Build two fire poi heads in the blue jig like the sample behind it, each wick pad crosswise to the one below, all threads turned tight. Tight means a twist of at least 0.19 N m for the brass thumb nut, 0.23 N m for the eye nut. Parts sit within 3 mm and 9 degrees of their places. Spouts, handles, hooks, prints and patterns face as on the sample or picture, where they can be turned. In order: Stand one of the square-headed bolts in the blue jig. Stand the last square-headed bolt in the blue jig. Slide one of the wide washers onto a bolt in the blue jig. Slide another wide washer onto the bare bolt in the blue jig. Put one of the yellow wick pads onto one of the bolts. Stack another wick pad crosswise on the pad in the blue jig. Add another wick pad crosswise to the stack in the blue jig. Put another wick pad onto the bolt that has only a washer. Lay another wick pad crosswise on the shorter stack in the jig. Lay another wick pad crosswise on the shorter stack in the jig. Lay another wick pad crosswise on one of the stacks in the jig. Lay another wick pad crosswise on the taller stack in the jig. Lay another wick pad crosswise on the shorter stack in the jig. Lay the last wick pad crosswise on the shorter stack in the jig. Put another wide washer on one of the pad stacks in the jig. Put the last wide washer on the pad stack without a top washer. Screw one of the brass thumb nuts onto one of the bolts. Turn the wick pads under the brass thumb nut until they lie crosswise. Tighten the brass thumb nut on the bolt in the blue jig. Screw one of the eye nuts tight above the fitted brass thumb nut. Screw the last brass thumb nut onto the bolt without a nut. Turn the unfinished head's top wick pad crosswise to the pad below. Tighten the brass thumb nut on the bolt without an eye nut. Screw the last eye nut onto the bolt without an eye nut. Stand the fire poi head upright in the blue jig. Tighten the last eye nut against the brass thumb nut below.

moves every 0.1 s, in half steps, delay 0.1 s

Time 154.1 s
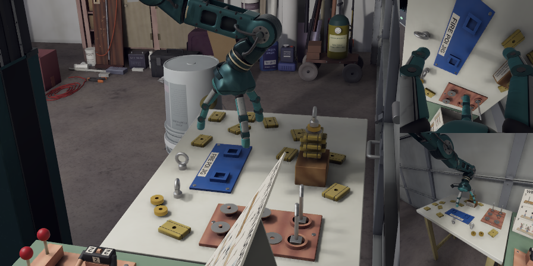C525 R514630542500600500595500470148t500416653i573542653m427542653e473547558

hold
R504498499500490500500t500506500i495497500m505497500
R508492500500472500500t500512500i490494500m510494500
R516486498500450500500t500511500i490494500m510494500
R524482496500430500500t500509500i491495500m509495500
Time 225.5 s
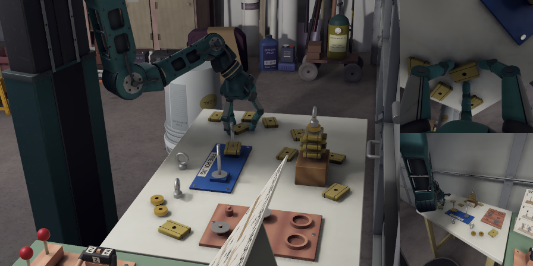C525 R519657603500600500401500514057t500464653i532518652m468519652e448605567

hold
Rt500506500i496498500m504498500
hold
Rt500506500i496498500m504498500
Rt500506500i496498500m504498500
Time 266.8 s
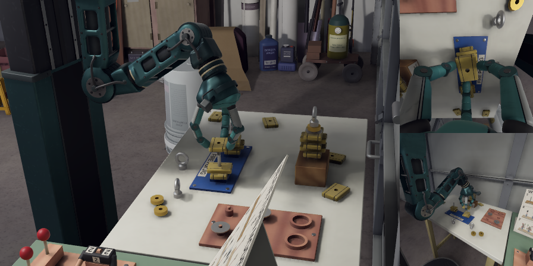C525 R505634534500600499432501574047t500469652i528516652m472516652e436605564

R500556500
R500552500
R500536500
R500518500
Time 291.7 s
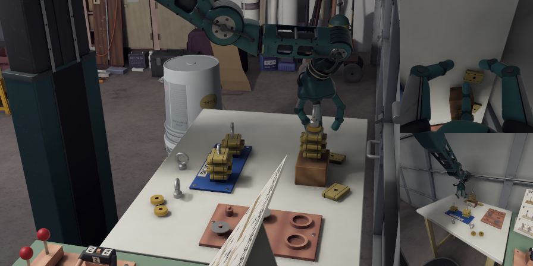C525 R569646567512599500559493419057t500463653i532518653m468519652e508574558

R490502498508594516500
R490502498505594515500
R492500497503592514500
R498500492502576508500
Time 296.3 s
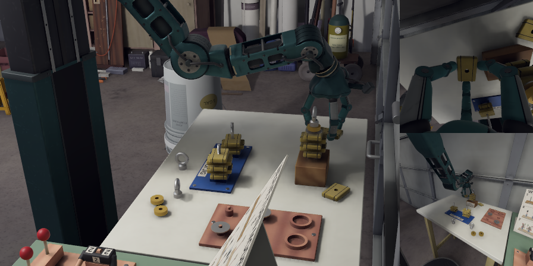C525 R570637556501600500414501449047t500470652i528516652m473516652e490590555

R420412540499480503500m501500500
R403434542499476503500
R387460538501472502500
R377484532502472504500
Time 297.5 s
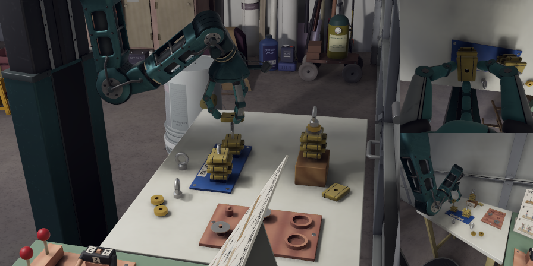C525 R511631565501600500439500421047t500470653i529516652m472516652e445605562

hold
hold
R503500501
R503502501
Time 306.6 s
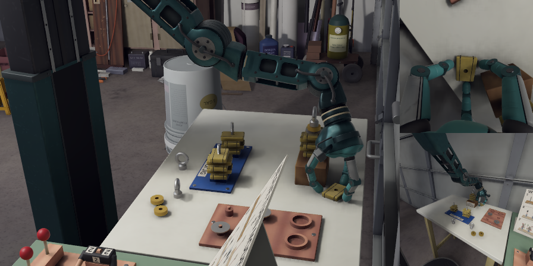C525 R568657513500600500463500593056t500463653i532518652m469518652e500580546

Rm499501500
hold
Rt500504500i498499500m502499500
Rt500506500i496498500m504498500
hold
Rt500506500i496498500m504498500
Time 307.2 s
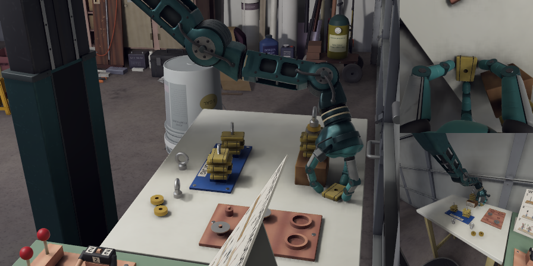C525 R568657513500600500463500593052t500466653i530518652m470517652e501580546

Rt500506500i496498500m504498500
Rt500501499i499500500m501500500
Rt500501499i499499499m501499499
hold
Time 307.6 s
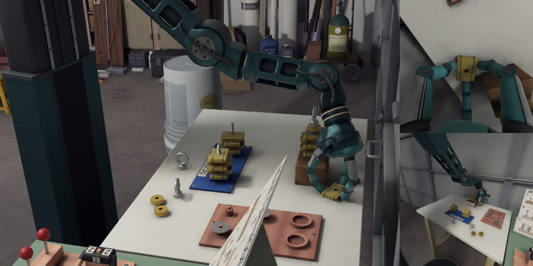C525 R568657513500600500463500593046t500470653i528516653m472516653e500580546

hold
hold
R488488481500504500500
R477472462500508500500
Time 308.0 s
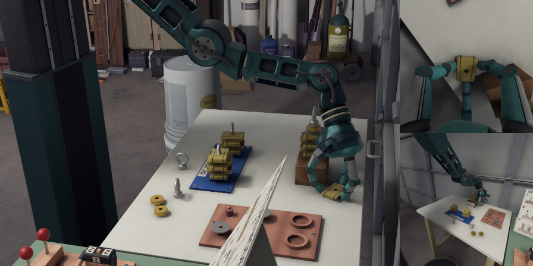C525 R568657513500600500463500593047t500469653i528516652m472516652e500580546

R460450455500510500500
R442436460500510500500
R425426475500508500500
R416418493
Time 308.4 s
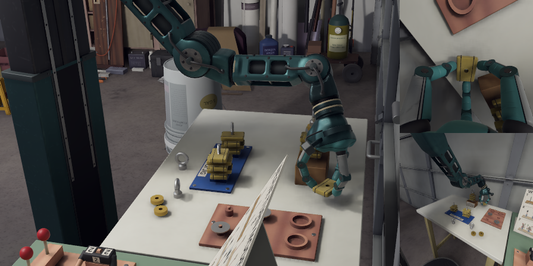C525 R560648505501600500469500595047t500469653i528516652m473516652e492587544

R412420521
R412426548501494502500
R420440576501484502500
R430454593501476502500
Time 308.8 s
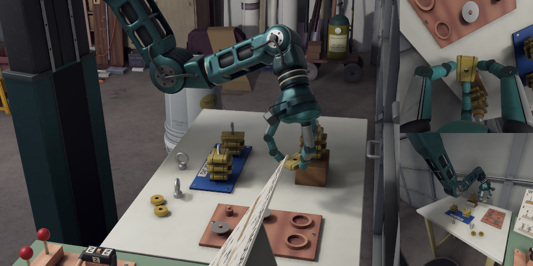C525 R542631508501600500469501595047t500469653i528516652m473516652e478596548

R441468606501470502500
R449478613501468502500
R454484614501464502500m501500500
R459486614501462502500
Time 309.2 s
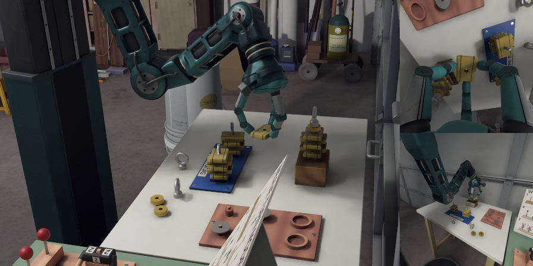C525 R529624530501600499451501587047t500469653i528516652m473516652e465602557

R458492613501458502500
R457496611501458502500
R457510598501460502500
R460532581501466502500
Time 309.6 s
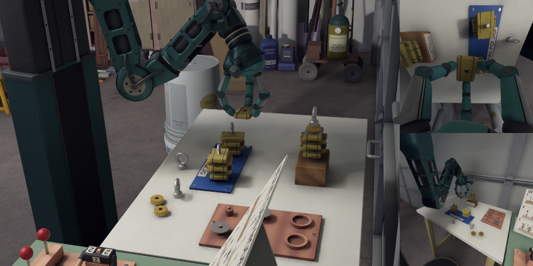C525 R519621553501600499428501570047t500469653i528516652m472516652e454605563

R469548554503476501500
R482552527503488501500
R494540510
hold
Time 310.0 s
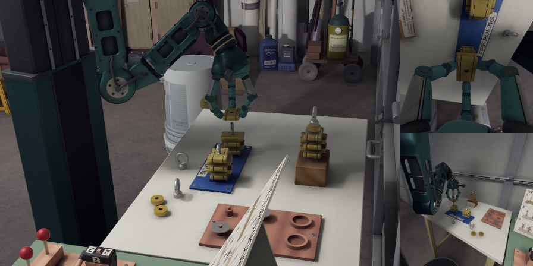C525 R513630565500600499417501556047t500469653i528516652m472516652e442606563

hold
R500500500
hold
R500500500500498500500
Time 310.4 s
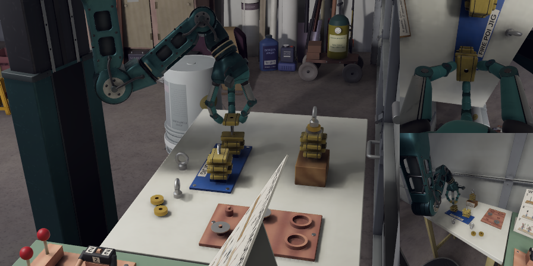C525 R513632565500600500417500556047t500469653i528516652m472516652e441606562

R502500499
R502502499
R502506499
R500508500m502500500
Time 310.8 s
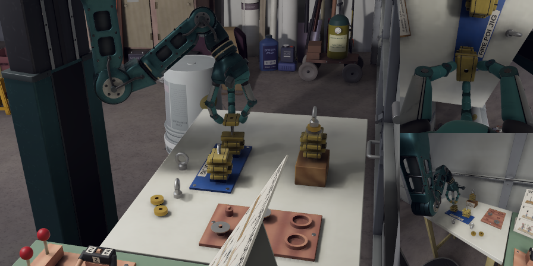C525 R513632565500600500416500555047t500469653i528516652m472516652e441606562

R500508500
R500506500
R500504500
Rm501500500
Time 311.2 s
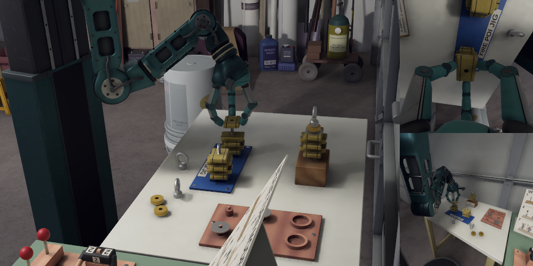C525 R513634565500600500416500555047t500469653i528516652m473516652e440605562

Rm501500500
hold
R500508500m502500499
R500518500
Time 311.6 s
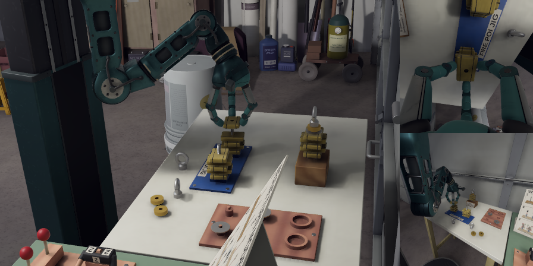C525 R513634565500600500416500555047t500469653i528516652m472516652e440605562

R500526500
R500528500m501500500
R500524500m501500500
R500516500m501500500
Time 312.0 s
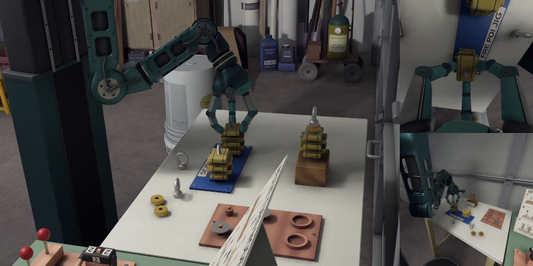C525 R513640565500600500416500555047t500469653i528516652m472516652e438605562

R500508500
hold
hold
hold
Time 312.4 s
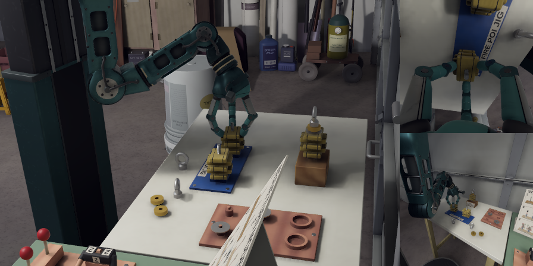C525 R513641565500600500416500555047t500469653i528516652m472516652e437605562

Rt500501500i499500500m501500500
Rt500499500i501500500m499500500
hold
Rt500498500i502501500m498501500
Rt500497500i502501500m498501500
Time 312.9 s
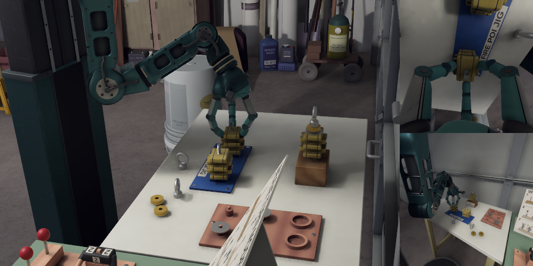C525 R513641565500600500416500555049t500468653i529517652m472516652e437605562

Rt500496500i503502500m497502500
Ri501501500m498501500
hold
hold
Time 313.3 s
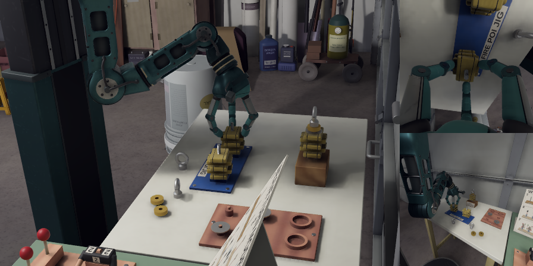C525 R513641565500600500416500555055t500464653i531518652m469518652e437605562

R500498500
R500490500
R500482500
R500476500
R500478500
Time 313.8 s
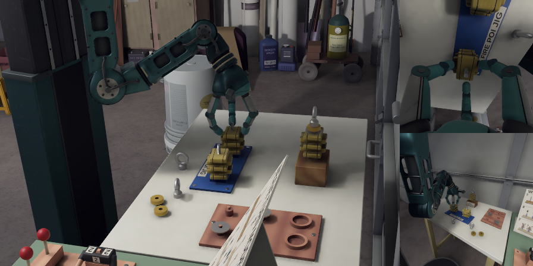C525 R513639565500600500416500555055t500464653i531518652m469518652e438605562

R500486500
hold
hold
hold
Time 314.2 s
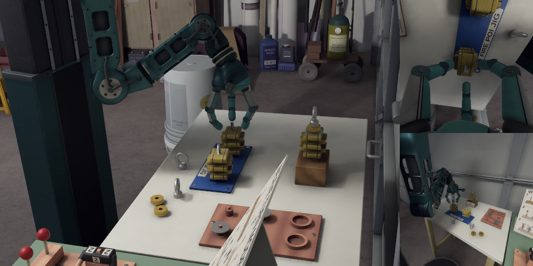C525 R513636565500600500416500555055t500464653i531518652m469518652e439605562

Rt500497501i502501501m497501501
Rt500486503i512507503m488507503
Rt500470504i527516504m473516504
Rt500462500i535520500m465520500
Rt500469497i530517497m470517497
Rt500480496
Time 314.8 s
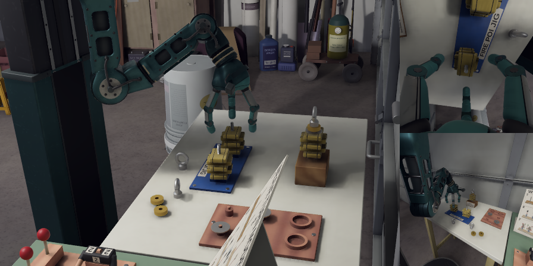C525 R513636565500600500416500555112t500435657i555532657m445532657e439605562

Rt500490497
hold
hold
Rt500501500
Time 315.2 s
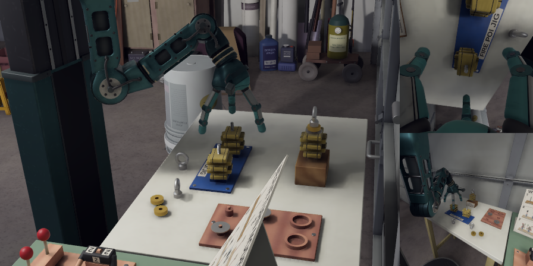C525 R513636565500600500416500555148t500415652i572542653m428542653e439605562

R503494487500502500500t500511500i496497499m504498499
R505486466502508499500t500514501i491495500m509495500
R509482437502514499500t500511500i490494500m509495500
R513486406500522500500t500507500i490494500m509495500
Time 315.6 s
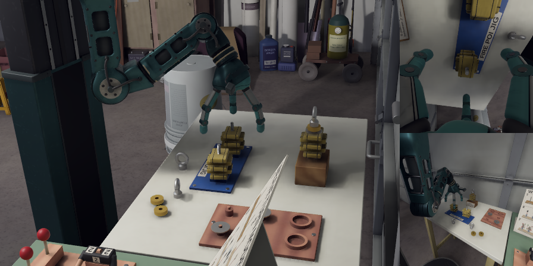C525 R513635562500600500418500557138t500425653i568539653m432539653e440605562

R517496382498524501500t500505500i491495500m509495500
R519502372498524501500t500504500i491495500m509495500
R520508369500522500500t500505500i490494500m509495500
R519510368499520498500t500506500i490494500m509495500
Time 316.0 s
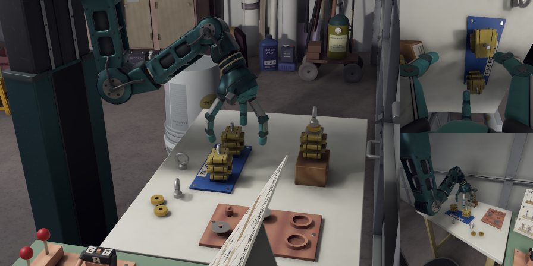C525 R516634539500600501428499570115t500433653i556532653m443533653e446605562

R519514368497516499500t500507500i502501500m509495500
R519518368497512499500t500508500m509495500
R521524371497510499500t500508500m510494500
R519530377497508499500t500508500m510494496
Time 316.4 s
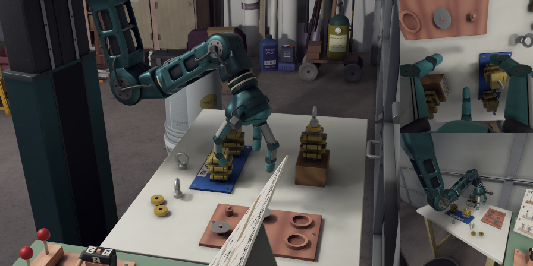C525 R520636512500600501437499578099t500441653i553530653m454527653e456604554

R516532398t500508500m510494491
R512534429t500508500m510494487
R507528461t500511494m508495488
Rt500512490m503498494
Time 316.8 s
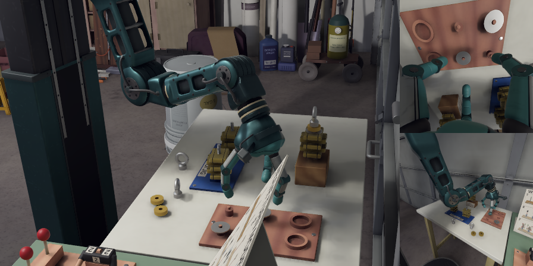C525 R524644489500600501440499580081t500453653i555532653m469518642e464600544

R501502497t500511487m502499496
Rt500509492i498499500m501499498
Rt500502502
Rt500499501i496498500
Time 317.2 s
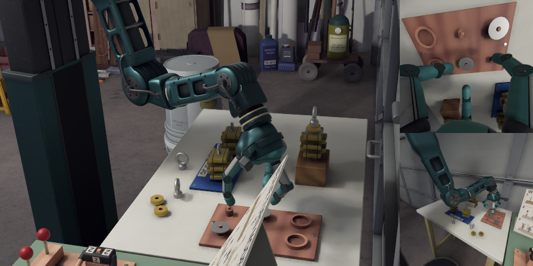C525 R524645488501600500440500580068t500467640i554531653m472516637e463600544

Rt500498499i492495500
Ri490494500
Rt500501497i490494500
Ri490494498
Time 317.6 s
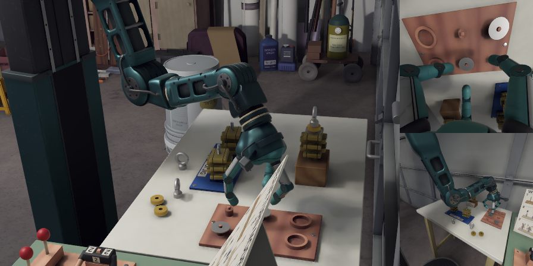C525 R524645488501600500440500580063t500465640i545526653m473516636e463601544

Ri490494493
Rt500501499i490494488
Rt500501499i490494486
Rt500501498i496498493
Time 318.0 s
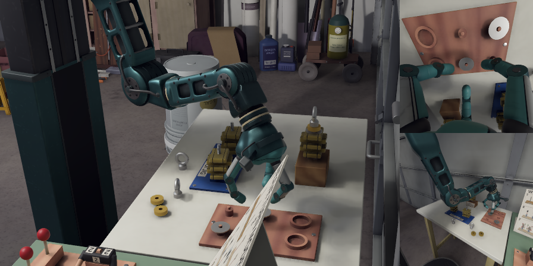C525 R524645488501600500440500580051t500467638i532518644m473516636e463601544

Rt500501498i497498495
Rt500499503i500500501m501499500
R500512500t500498503i500500499m500500501
R500528500501502502500t500501500m501500500
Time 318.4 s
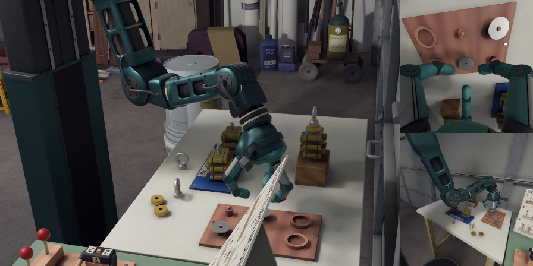C525 R524645488501600500440500580048t500467638i528516638m473516636e463601544

R500538500t500501499i499499499
R500538500t500502498i499500499m499500500
R500532500
R500524500
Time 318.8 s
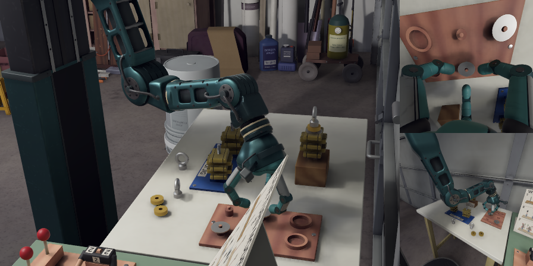C525 R524652488500600501441499580047t500468638i528516637m473515637e463601544

R500516500t500500499
R500512500
hold
R500502500
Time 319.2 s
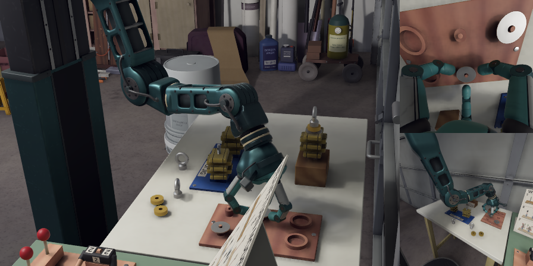C525 R524656488500600501441499580047t500468636i527516637m472516637e463601544

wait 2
Ri499499500m501499500
Rt500504500i495497500m505497500
hold
Ri495497500m505497500
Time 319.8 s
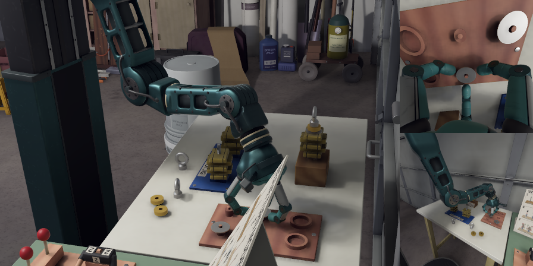C525 R524656488500600501441500580042t500470636i525514637m475514637e463601544

Rt500505500i495497500m505497500
Ri495497500m505497500
Rt500504500i495497500m505497500
Rt500499500i498499499m502499499
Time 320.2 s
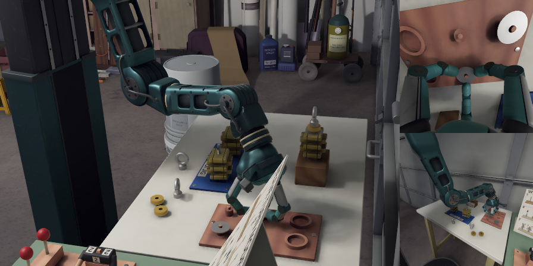C525 R524656488500600500441500580031t500475637i520512637m480512637e463601544

Rt500501499i496498497m504498497
hold
Rt500501499m502499498
hold
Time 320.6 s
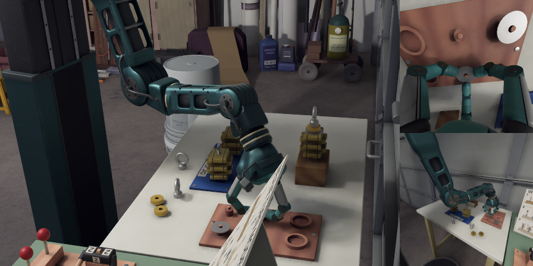C525 R524656488500600500441500580030t500475636i520511636m481511636e463601544

hold
R500498500
R500496500
R500492500
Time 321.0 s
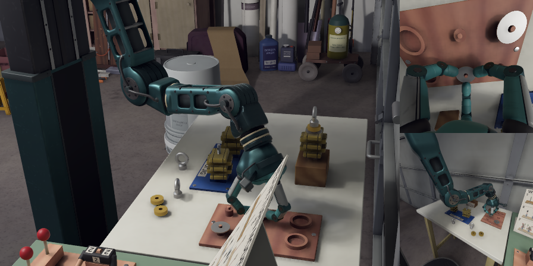C525 R524656488500600501441499580030t500475636i520511636m481511636e463601544

R500488500
R500484500
R500484500
hold
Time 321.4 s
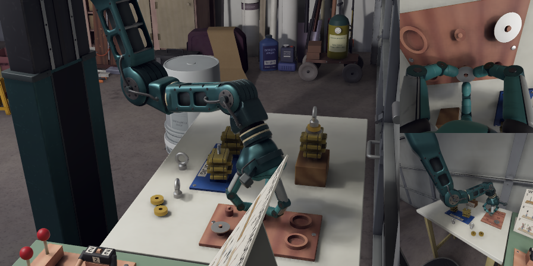C525 R524653488500600500441500580030t500475636i520511636m481511636e463601544

hold
hold
R499486507
R498472519500502500500
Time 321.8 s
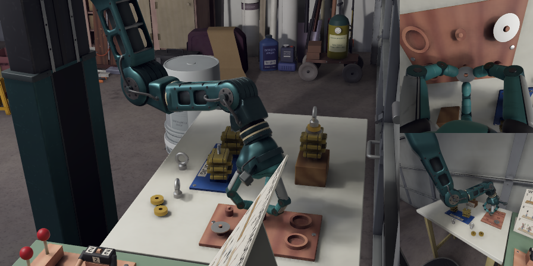C525 R524652488500600501441499580030t500475636i520511636m481511636e463601544

R496468538498504501500
R491470554498506501500
R489470568500506500500
R488470575503506501500
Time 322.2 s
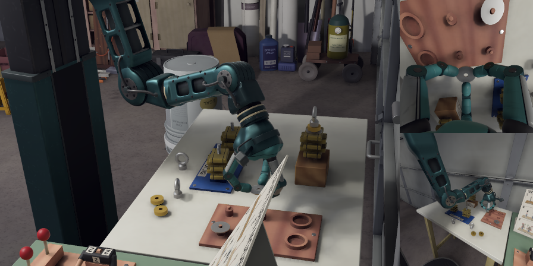C525 R522645499500600499444500583030t500475636i520511636m481511636e459603550

R489472577503506501500
R490474579500506500500t500501499i498497498m501498499
R488478580i498497498m501498499
R489480581501502502500i498497498
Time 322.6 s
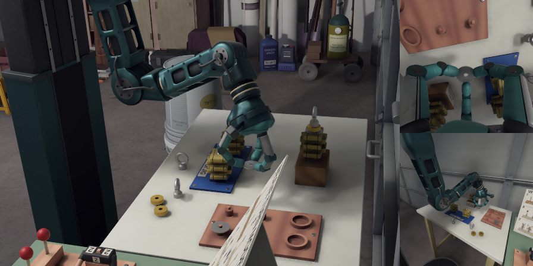C525 R520640514500600499447501585030t500475636i520511636m481511636e455604555

R489480581i498497498
R489480581i498497499
R488482580i498497499
R488484580i498497499m501498500
